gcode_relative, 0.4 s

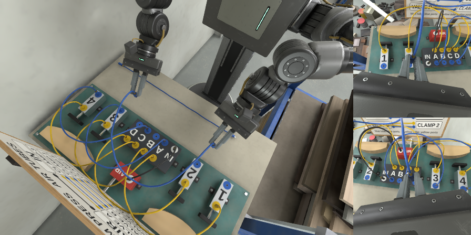R 666 -114 273, 69 18 -70, 32 -94 8, 12. L 654 193 272, 70 -7 -71, -19 -98 -9, 12. Base. Camera 865 160 768, -37 -20 -91, -59 80 7

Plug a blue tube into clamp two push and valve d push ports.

T1 G91 G1 X-15.1 Y0.9 Z-85.0 A6.4 B-8.8 C-5.9 S0.0
T2 G91 G1 X-15.3 Y-0.9 Z-84.9 A-6.1 B-9.7 C6.2 S0.0
